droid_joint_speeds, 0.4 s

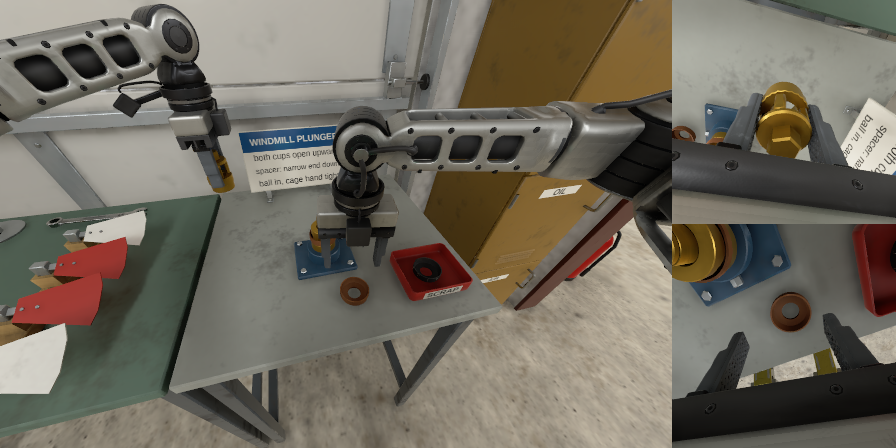R joints 99 24 -93 107 -82 88 -97, 383 -42 93, 0 0 -100, 0 -100 0, 76. L joints 105 34 -91 72 100 -101 140, 531 212 183, 0 -1 -100, 98 19 0, 43. Torso joints 393. Base. Head -2 40. Camera 125 -3 395, 76 -3 -65, -4 -100 0

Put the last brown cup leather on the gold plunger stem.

[-0.04, 0.07, -0.03, 0.13, -0.06, -0.04, 0.06, 0.31, 0.00, 0.00, 0.00, 0.00, 0.00, 0.00, 0.00, 0.69, 0.000, 0.000, 0.000, 0.000, 0.00, 0.00]
